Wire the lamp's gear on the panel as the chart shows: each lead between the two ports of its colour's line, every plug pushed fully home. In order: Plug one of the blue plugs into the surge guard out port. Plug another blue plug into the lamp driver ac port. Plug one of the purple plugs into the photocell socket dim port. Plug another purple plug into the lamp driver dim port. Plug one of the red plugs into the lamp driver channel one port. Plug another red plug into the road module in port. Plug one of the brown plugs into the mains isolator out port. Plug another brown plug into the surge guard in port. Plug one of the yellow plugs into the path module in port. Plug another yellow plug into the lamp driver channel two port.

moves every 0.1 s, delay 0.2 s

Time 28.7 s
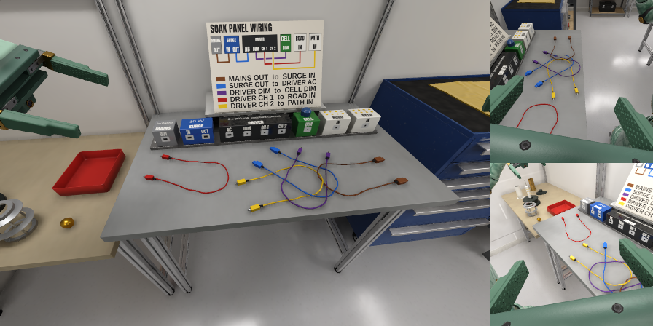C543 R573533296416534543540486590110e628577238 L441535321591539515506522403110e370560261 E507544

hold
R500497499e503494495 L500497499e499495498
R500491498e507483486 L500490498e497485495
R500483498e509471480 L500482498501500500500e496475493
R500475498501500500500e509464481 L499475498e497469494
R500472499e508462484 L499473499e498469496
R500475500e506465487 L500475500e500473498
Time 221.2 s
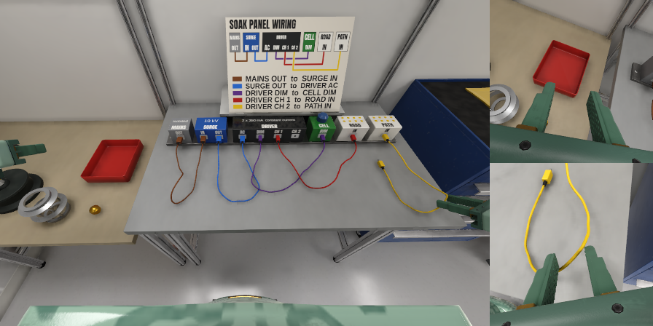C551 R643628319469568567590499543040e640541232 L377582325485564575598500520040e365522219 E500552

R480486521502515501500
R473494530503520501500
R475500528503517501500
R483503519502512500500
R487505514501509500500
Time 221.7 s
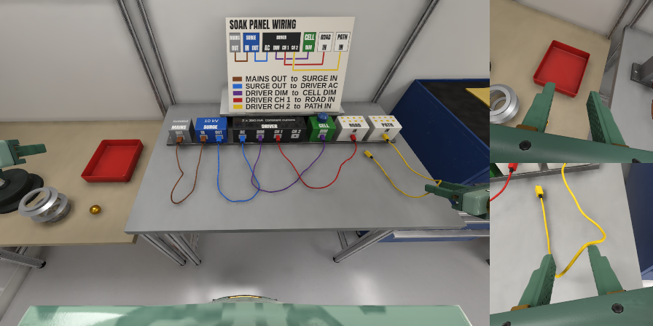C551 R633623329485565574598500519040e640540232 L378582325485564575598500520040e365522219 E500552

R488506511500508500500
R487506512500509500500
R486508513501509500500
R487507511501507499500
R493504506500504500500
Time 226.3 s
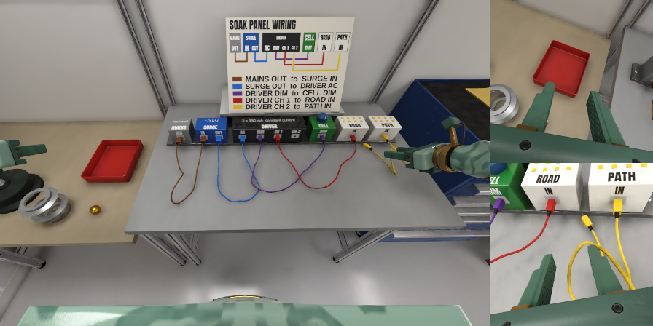C551 R616615351474568569594500535040e638545246 L377583325485564575598500520040e365522219 E500552

R503464488502500501500
R501473492
R500485496501499501500
hold
hold
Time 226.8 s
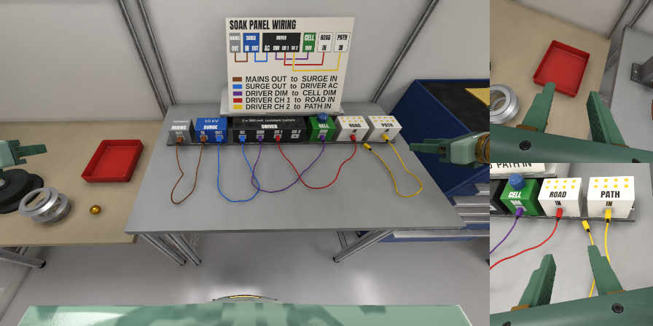C551 R619598344474567570593499535040e640538237 L377583325485564576598500520040e365522219 E500552

hold
R500500500
hold
hold
hold
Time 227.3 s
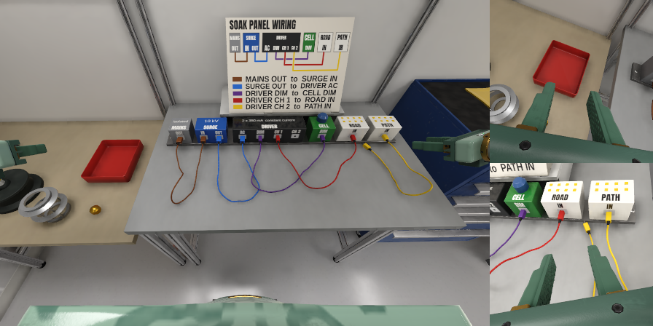C551 R618597344473567570593500536040e640538237 L377583325485564575598500520040e365522219 E500552

hold
R500507508
R500516518500500500496
R500527529501500500500
R500534536501499500497
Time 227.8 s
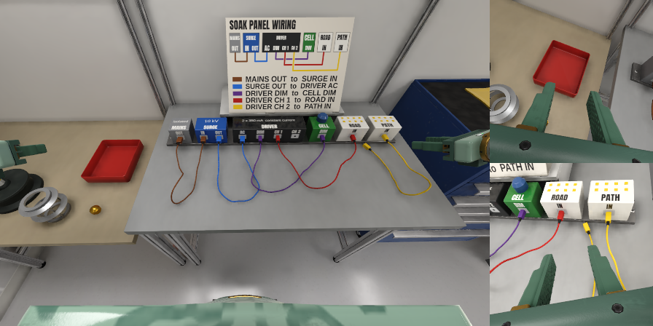C551 R618600347473567570593500536038e639541241 L377583325485564576598500520040e365522219 E500552

R500537539501499500500
R500537539502500500500
R500536534
R499534527501500499500
R498528518
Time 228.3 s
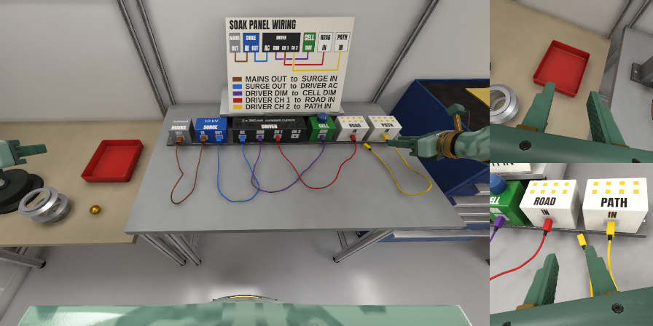C551 R617618366471565570593501538033e632557260 L377583325485564575598500520040e365522219 E500552

R498520510
R499510504
hold
hold
hold
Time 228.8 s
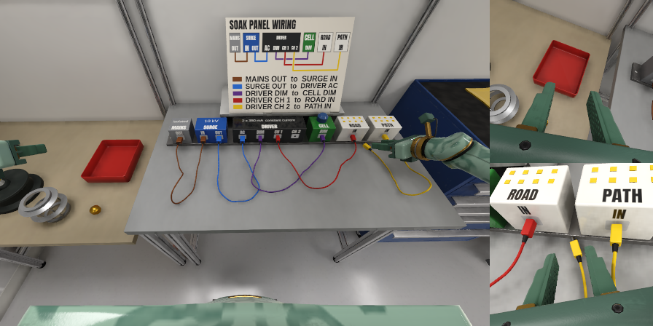C551 R616629373471564571593500538033e626564267 L377583325485564575598500520040e365522219 E500552

R499505506500499500496
R498511512500498499492
R496517516500497499500
R496518515500497499500
R497516510
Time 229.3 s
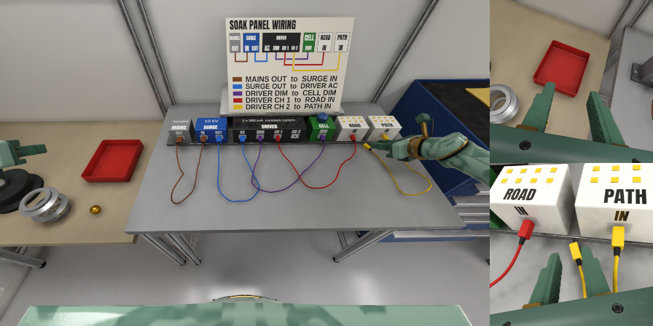C551 R616632376470565570592500540025e621568272 L377583325485564575598500520040e365522219 E500552

R499512504
R500507501
R500502500500500500475
hold
hold
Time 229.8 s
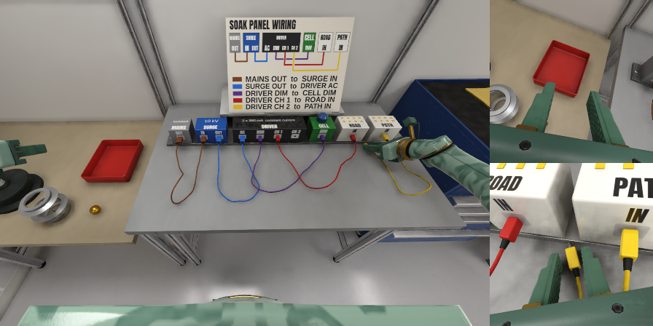C551 R614638379468565569591500542025e614572278 L377583325485564575598500520040e365522219 E500552

hold
hold
hold
hold
R500494496501500500500
R501487492502501501500
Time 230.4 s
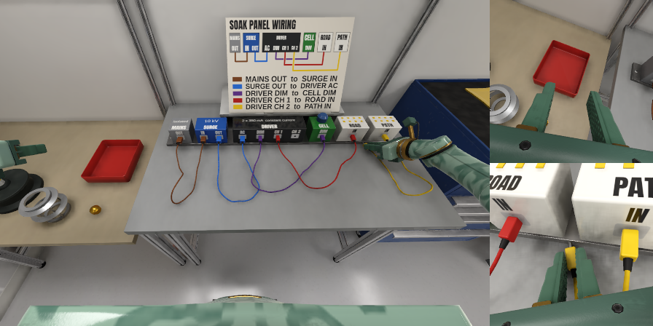C551 R614638379468565569591500542012e614572278 L377583325485564575598500520040e365522219 E500552

R500476483505502503500
R496465475508504504500
R486458472512504505500
R473458474514504506500
R460464481513503505500
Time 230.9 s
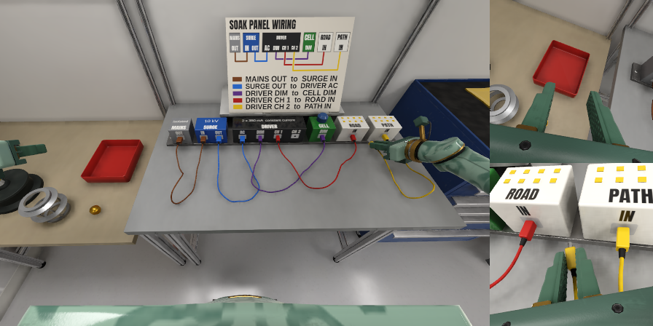C551 R614627372470557576593499537012e629565261 L377583325485564575598500519040e364522219 E500552

R452471487512502505500e510473495
R450481492507503504500e503479508
R452492494501504501500
R452499496497503499500
R446503498495504498500
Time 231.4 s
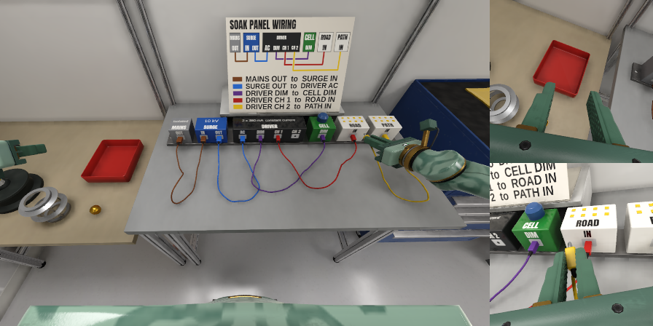C551 R592611363471540587595500531012e633552259 L377583325485564575598500520040e365522219 E500552

R441506500493505498500
R442511505491509498500
R447516510490512498500
R453520513489513498500
R459521516489513498500
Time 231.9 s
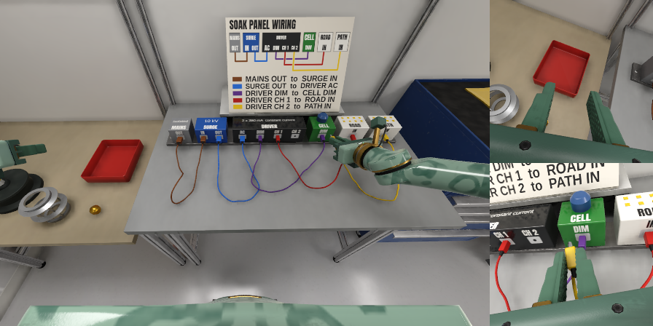C551 R563614364482550585598501521012e622555279 L377582325485564575598500520040e365522219 E500552

R468522518491510499500
R478520519494507500500e464508526
R487516516497504500500
R492510512498502500500
R496505505
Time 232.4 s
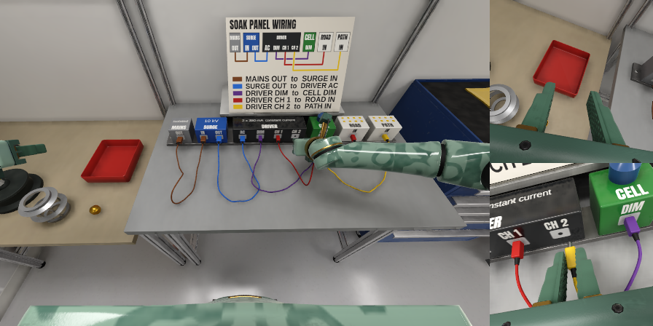C551 R545625373497563578600500503012e602560295 L378583325485564575598500520040e365522219 E500552

hold
hold
R501500500
R501500500500501500500
hold
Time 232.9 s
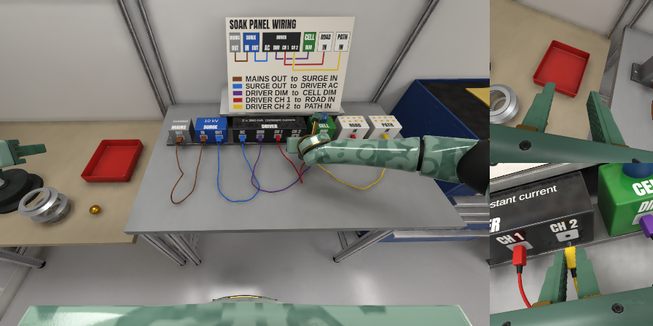C551 R544628375498564577600500502012e600561296 L377582325485564575598500520040e365522219 E500552

hold
hold
hold
hold
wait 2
R499500502
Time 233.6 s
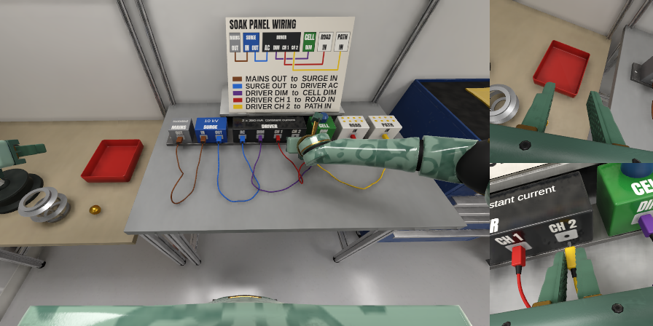C551 R544628375499564577600500501012e600561296 L377582325485564575598500520040e365522219 E500552

R499500504500499500500
R499499505
R499499505
R499499505
R500499505
